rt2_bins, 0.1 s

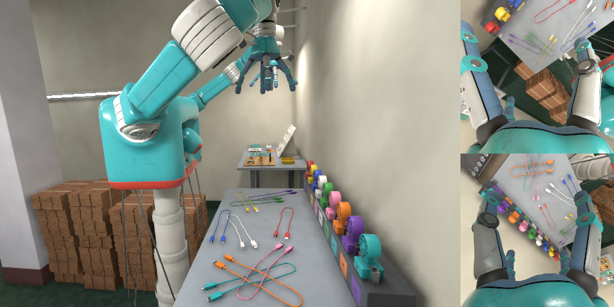R 383 -229 510, 0 0 -100, 0 100 0, 126, tips 0 -73 123, 72 0 123, 0 72 123, -72 0 123. L 459 172 543, 0 -1 -100, 0 -100 1, 126, tips 0 73 123, 96 0 109, 0 -73 123, -96 0 108. Base. Camera 318 -886 465, -6 98 -19, 100 5 -5

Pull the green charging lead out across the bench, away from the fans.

0 128 128 128 128 128 128 0 128 128 128 128 128 128 128 128 128 128 128 128 127 122 123 123 130 128 0 128 128 128 128 128 128 128 128 128 128 128 128 128 128 128
